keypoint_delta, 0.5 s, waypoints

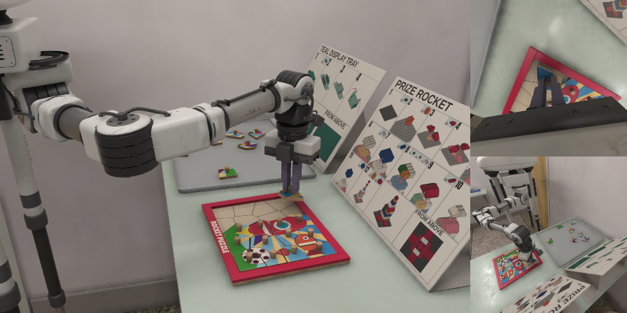R 113 463 876, 0 100 0, 84 0 -54, 11. Base. Camera 526, -1 41 91, 100 2 0

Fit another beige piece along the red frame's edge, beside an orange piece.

R502504482510499494491499505 B500500500
